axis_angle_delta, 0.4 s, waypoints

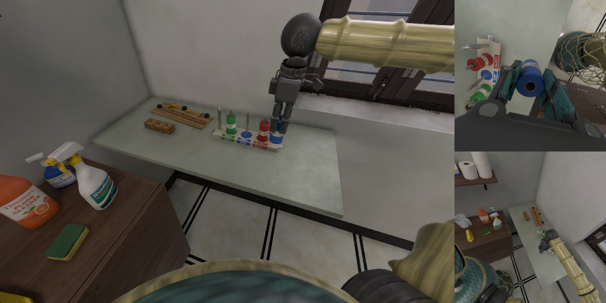R 546 -290 1145, 1 0 -100, -82 57 -1, 42. Base. Head -13 44. Camera 128 -20 1464, 71 -17 -69, -23 -97 0

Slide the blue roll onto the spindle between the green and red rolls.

position: 0.2 0.0 -0.1; rotation: -0.03 1.00 -0.01 0.2; gripper: 4.0
base: 9.7 0.1 0.7
